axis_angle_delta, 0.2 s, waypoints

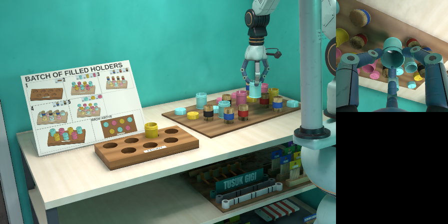R 496 -55 157, 1 0 -100, 1 100 0, 41, tips 0 -28 146, 26 15 146, -24 15 146. Base. Camera -816 958 602, 86 -40 -33, -44 -90 -5

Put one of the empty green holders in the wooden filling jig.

position: -0.3 5.0 0.4; rotation: 0.71 -0.70 0.00 0.7; gripper: 2.7; thumb: 0.0 1.0 -0.4; index: -1.2 -0.7 -0.5; middle: 1.3 -0.8 -0.6
base: 0.0 0.0 0.0
